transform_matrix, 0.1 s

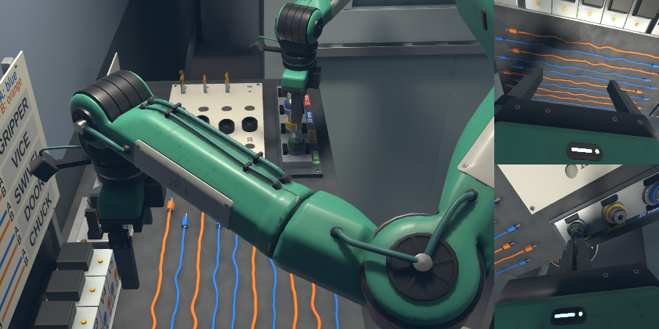R 378 -246 983, 0 0 -100, -25 -97 0, 5. L 619 296 1117, 0 0 -100, 0 -100 0, 110. Base. Camera 456 890 1676, 2 -81 -59, -100 -1 -2
right matrix: 0.968 -0.252 0.001 0.378 -0.252 -0.968 -0.005 -0.246 0.002 0.004 -1.000 0.983; gripper: 0.005
left matrix: 1.000 0.000 -0.002 0.619 0.000 -1.000 0.000 0.296 -0.002 0.000 -1.000 1.117; gripper: 0.110
base: 0.000 0.000 0.000

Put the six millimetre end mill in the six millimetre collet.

right matrix: 0.968 -0.252 0.002 0.378 -0.252 -0.968 -0.003 -0.246 0.003 0.003 -1.000 0.978; gripper: 0.000
